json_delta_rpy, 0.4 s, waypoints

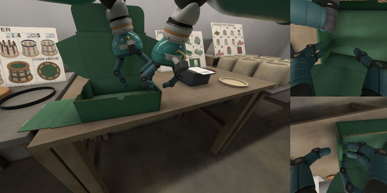R 465 -140 852, 28 11 -95, 0 99 12, 35, tips 0 -27 129, 12 25 131, -12 25 131. L 526 -83 864, 1 -22 -97, 2 97 -22, 76, tips 0 47 145, 12 -46 146, -12 -45 147. Base. Head -15 31. Camera 189 -23 994, 83 -22 -51, -26 -97 0

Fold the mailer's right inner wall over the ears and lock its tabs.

{"right": {"position": {"x": -6.7, "y": -13.8, "z": 19.9}, "rotation": {"roll": 2.2, "pitch": 8.3, "yaw": 1.0}, "grip": 0.38, "thumb": {"thumb_x": 0.0, "thumb_y": -8.5, "thumb_z": 3.1}, "index": {"index_x": 0.0, "index_y": 8.4, "index_z": 3.1}, "middle": {"middle_x": 0.0, "middle_y": 9.5, "middle_z": 3.1}}, "left": {"position": {"x": -0.7, "y": 2.9, "z": -14.1}, "rotation": {"roll": 2.8, "pitch": -0.1, "yaw": 0.1}, "grip": 0.48, "thumb": {"thumb_x": 0.0, "thumb_y": -0.4, "thumb_z": -0.3}, "index": {"index_x": 0.0, "index_y": 12.5, "index_z": 1.7}, "middle": {"middle_x": 0.0, "middle_y": 0.1, "middle_z": -0.4}}, "base": {"forward": 0.0, "left": -0.1, "turn_left": 0.0}, "head": {"pan": 0.1, "tilt": 0.0}}
